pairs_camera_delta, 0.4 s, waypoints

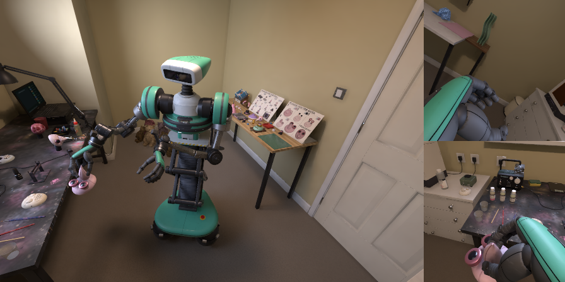R -595 152 814, 14 99 -4, -94 12 -31, 25, tips 17 26 124, 24 64 125, 6 68 125, -10 43 56, -22 42 51. L -309 152 795, -63 62 -47, -76 -37 53, 43, tips 15 -18 124, 21 -76 126, 4 -76 125, -12 -77 122, -27 -79 109. Base. Camera 782, 6 -86 -50

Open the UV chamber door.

R: position x=-1 y=+1 z=+0 rotation rx=+0.0 ry=+0.0 rz=+0.0 grip=-15 thumb thumb_x=+2 thumb_y=+33 thumb_z=-13 index index_x=-2 index_y=-16 index_z=-6 middle middle_x=-1 middle_y=-17 middle_z=-7 ring ring_x=+0 ring_y=+0 ring_z=+0 little little_x=+0 little_y=-1 little_z=+0 | L: position x=-1 y=+1 z=+0 rotation rx=+0.1 ry=+0.0 rz=+0.0 grip=+1 thumb thumb_x=+0 thumb_y=+0 thumb_z=+0 index index_x=+0 index_y=+0 index_z=+0 middle middle_x=+0 middle_y=+0 middle_z=+0 ring ring_x=+0 ring_y=+0 ring_z=+0 little little_x=+0 little_y=+0 little_z=+0 | base forward=+74 left=+12 turn_left=-11.7
